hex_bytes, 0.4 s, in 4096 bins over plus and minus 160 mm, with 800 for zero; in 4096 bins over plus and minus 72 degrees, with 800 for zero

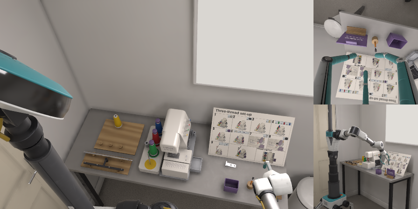R 410 1340 618, 9 85 52, -86 -20 48, 68, tips 0 -40 199, 35 20 200, -35 20 199. Base. Camera 2281, -7 77 64, 100 9 0

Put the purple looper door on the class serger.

8335E89527D77B788A9D0800800800800800800800800800800800800
